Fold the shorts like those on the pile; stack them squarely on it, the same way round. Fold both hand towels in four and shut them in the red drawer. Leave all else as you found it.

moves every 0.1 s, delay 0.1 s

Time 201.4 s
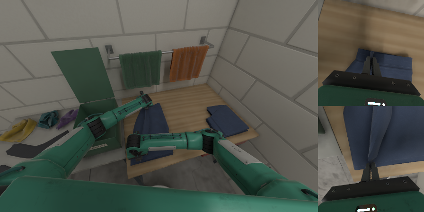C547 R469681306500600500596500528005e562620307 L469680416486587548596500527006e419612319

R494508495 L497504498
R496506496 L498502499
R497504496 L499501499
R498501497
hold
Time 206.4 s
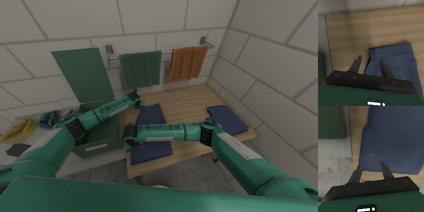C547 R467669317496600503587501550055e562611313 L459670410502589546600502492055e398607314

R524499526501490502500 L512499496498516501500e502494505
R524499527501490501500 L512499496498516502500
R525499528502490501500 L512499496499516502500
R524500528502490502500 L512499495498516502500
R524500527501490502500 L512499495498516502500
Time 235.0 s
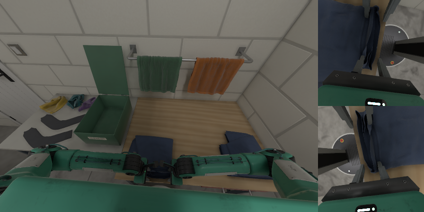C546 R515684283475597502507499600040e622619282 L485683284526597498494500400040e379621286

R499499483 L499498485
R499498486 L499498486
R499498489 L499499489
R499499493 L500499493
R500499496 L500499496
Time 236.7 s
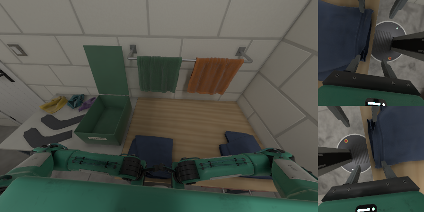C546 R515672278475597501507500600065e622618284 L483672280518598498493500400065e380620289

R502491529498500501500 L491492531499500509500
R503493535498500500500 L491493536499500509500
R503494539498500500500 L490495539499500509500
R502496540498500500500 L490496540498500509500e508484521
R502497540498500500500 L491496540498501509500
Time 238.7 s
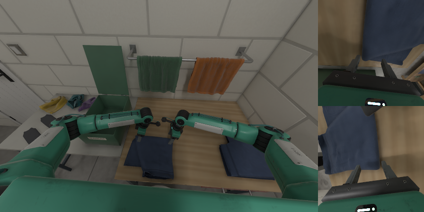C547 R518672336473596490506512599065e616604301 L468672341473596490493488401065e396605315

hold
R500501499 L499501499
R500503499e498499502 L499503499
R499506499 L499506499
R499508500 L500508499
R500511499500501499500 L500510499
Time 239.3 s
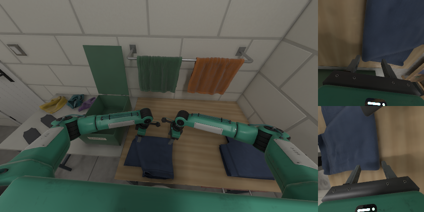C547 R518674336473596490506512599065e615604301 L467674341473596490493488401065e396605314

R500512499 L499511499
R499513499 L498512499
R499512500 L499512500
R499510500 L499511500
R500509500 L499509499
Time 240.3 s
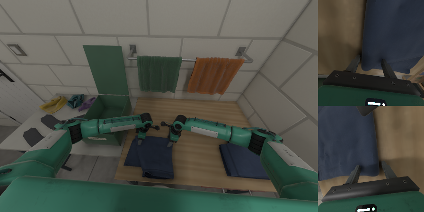C547 R517684336474596490507512599065e612609300 L466684341473596490493488401065e397609312

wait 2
R500500499 L500501499
R499501499 L499502499
R499502499 L499502499
R499502499 L499502499
R499502498 L499502498
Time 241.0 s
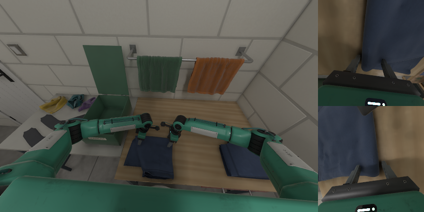C547 R517685336474596490507512599065e612609300 L466685341473596490493488401065e397610312

R499502498 L499502498
R499502499
hold
R500502499
hold
L499503498
hold
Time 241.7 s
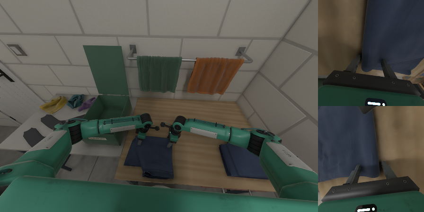C546 R517686336474596490507512599064e611610300 L466685341473596491493488401065e397610312

L499502498
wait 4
R499502499500500500460 L499502498499500500460
R500501499500500500460 L499502498499500500460
R500501499499500500460 L499502499500500500460
R501502500500500500490 L499501500500500500490
R501503500500500500491 L499503500500500500490
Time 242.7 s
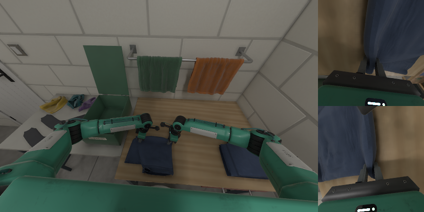C546 R516686336473596490507513599018e611610300 L466685341474596490493488401023e397610313

R501502500500500500491 L499503500500500500490
R501502500501500499493 L499502499500500500490
R501502500501500499493 L499503499501500500491
R501502500500500500494 L499502499501500500490
R501502500500500500494 L498502499501500501491
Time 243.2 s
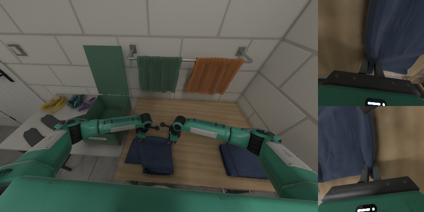C546 R516686336473596490507513599011e611610300 L466685341474596490493488401018e397610313

R501502500501500500495 L499503500500500501491
L499502500500500500492
L499502499501500500492
R501503500500500499500 L499502499501500500492
hold
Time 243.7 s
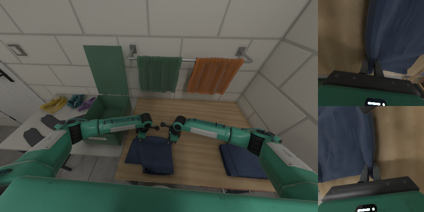C546 R516686336473596490507513599011e611610300 L466684341474596490493488401015e397610313

R501502500
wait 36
R501499499 L499499499
R501495499501500500500 L499496499
R500489498502500500500 L498491498502500500500
R500484497502500500500 L498486497
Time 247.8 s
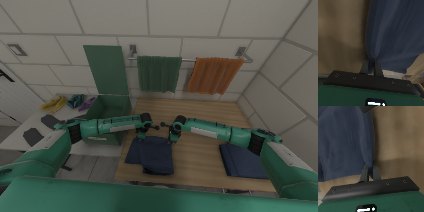C547 R517684336473596490507512599011e612609300 L466683341474596490493488401014e397609312

R500480496502500500500 L499482496502500501500
R500477495503500500500 L499479495502500501500
R500476495 L499477495502500500500
R500477494502500500500 L500478495502500500500
R500477493 L499479494
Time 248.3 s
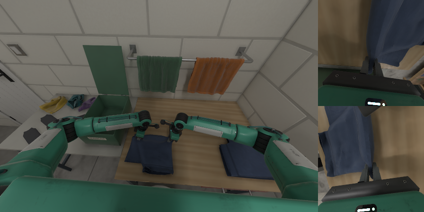C547 R516671333473596495507507600011e616605300 L466671338474596495493493401013e393605312

R500477493501500499500 L499478493502500500500
R500477493502500499500 L499477493
R500477493502500500500 L500477492501500500500
R500480492 L500479492501500500500
R500483493501500500500 L499483494502500501500e498486507
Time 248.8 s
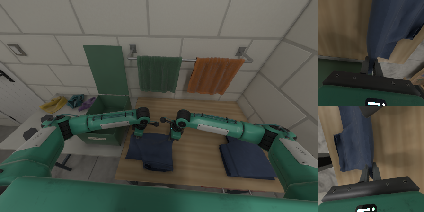C547 R516660330474597498507504600011e618601301 L466661335474597497493495400013e390602313

R499486495 L499486495e498483509
R500491496501500500500 L500490496e500487507
R500495497 L500495497
hold
hold
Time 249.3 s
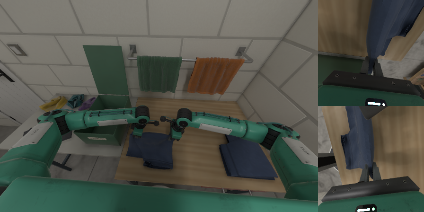C547 R516655328474597499507503600011e619599301 L465655333473596498493496400013e389596316

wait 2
R500495499 L500495499500501500500e499494503
R500489498 L500489498501501500500e499487506
R500483497501501500500 L500483498501501500500e498483507
R500478496501502500500 L500478498501502499500e498481507
R500474495501502500500e502487506 L500474498501502499500e498474509
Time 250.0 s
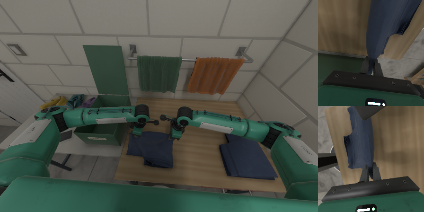C547 R516651328474597500508503600011e620598302 L466651333474596500492497400013e389591317

R500472494501502500500 L500472498501502500500e500471510
R500471494501502500500 L500471499501502500500e500473508
R499471493501503500500 L501471499501503500500e500471508
R499473493501505500500 L501473500501505500500e502474507
R499473492501507500500 L502473502500507500500e501474506
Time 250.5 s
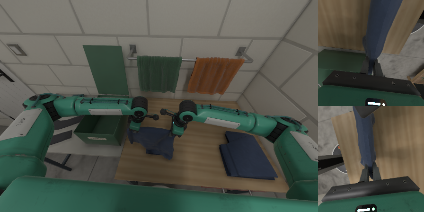C547 R516636325474597503513501599011e621591304 L466636333475597503487500401013e387576322

R499473491500510500500 L503473506500510500500e502471506
R498475491500512500500 L505475510500513500500e505475506
R498477491500512500500 L506477513500513500500
R499481491500511500500 L506480514500511500500
R499485493500509500500 L504485511501508500500
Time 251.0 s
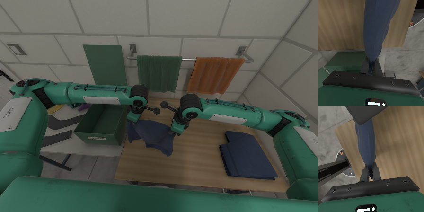C547 R515621321476597509533500594011e619585308 L468621338476597508466500406013e389561325

R499490495500506500500 L503490507501506500500
R499495497 L502495503
R500498498500501500500 L501498500500501500500
hold
hold
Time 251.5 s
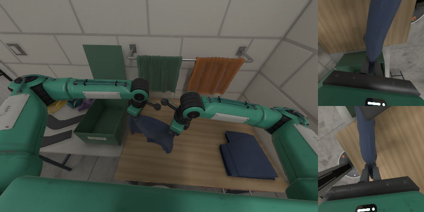C547 R515618319476597510540500592011e618584309 L469618341477597511459500409013e390560326

hold
hold
hold
hold
hold
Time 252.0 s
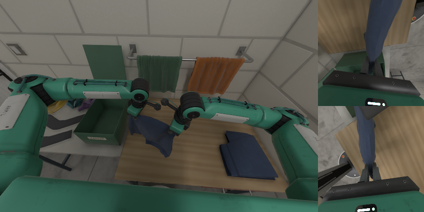C547 R515618319476597510540500591011e618584309 L469618341477597511459500409013e390560326

hold
hold
hold
hold
hold
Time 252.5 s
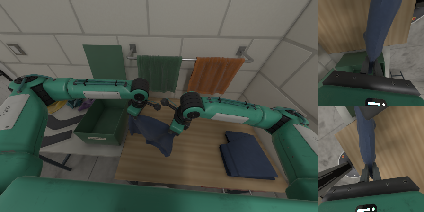C547 R515618319476597510540500591011e618584309 L469618341477597511459500409013e390560326

hold
hold
hold
hold
hold
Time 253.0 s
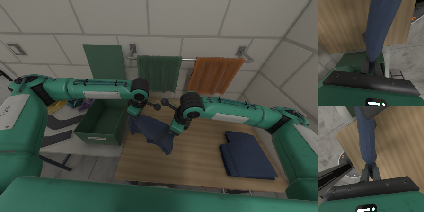C547 R515618319476597510540500591011e618584309 L469618341477597511459500409013e390560325

hold
hold
hold
hold
hold
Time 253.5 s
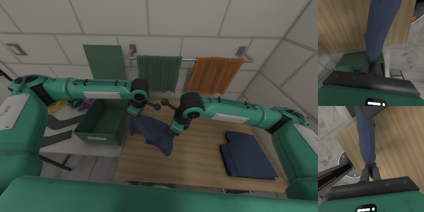C547 R515618319476597510540500591011e618584309 L469618341477597511459500409013e390560326

hold
hold
hold
hold
hold
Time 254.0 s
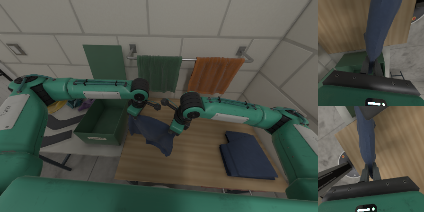C547 R515618319476597510540500591011e618584309 L469618341477597511459500409013e390560326

hold
hold
hold
hold
B500500499
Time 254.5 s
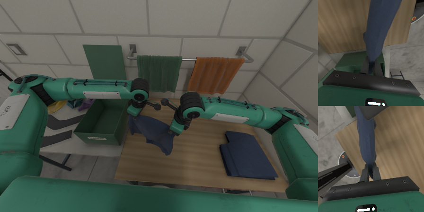C547 R515618319476597510540500591011e618584309 L469618341477597511459500409013e390560326

B500500494
B500500486
B500500477
B500501469
B501501462
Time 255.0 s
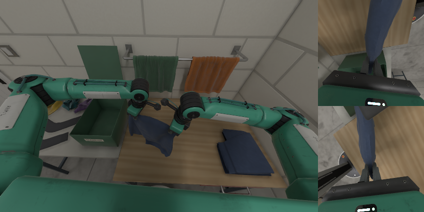C547 R515618319477597510540500591011e619584309 L469618341477597511459500409013e390560325

B501500455
B500500448
B500501441
R501498498 B501501435
L500498498 B501501431
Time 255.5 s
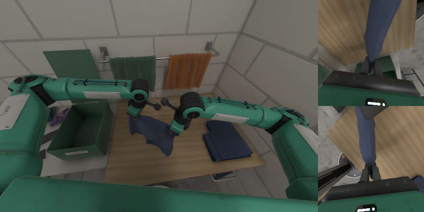C547 R515618319476597510540500591010e621584306 L469618341477597511459500409013e392560328

B500501427
B500501425
B501501422
B501501420
B501501420
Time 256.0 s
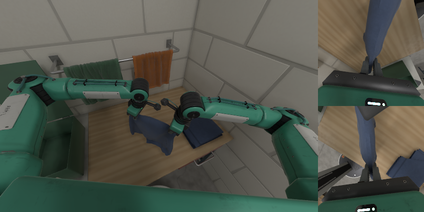C547 R515617319476597510540500591010e621584305 L469618341477597511459500409012e393560329

B501501419
B501501421
B500501424
B500501425
B501501431
